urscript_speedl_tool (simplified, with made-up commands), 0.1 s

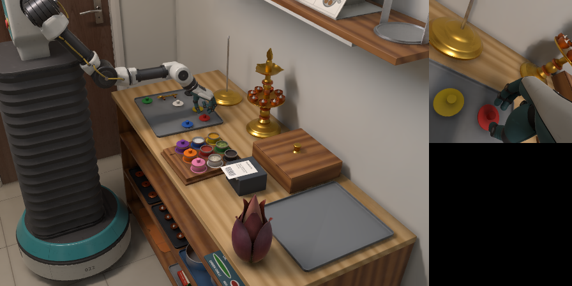R -29 1083 1874, 0 100 0, 98 0 21, 28, tips 15 25 124, 23 68 125, 6 68 125, -10 41 66, -21 39 60. Base. Camera 1924, 1 56 83, 100 -2 0

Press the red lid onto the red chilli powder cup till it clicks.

speedl(in_tool([-0.009, 0.004, 0.071, 0.00, 0.00, 0.00]), a=5)
rq_move(180)
set_thumb([0.000, 0.000, 0.000])
set_index([0.000, 0.000, 0.000])
set_middle([0.000, 0.000, 0.000])
set_ring([0.000, 0.000, 0.000])
set_little([0.000, 0.000, 0.000])
set_base([0.000, 0.000, 0.00])
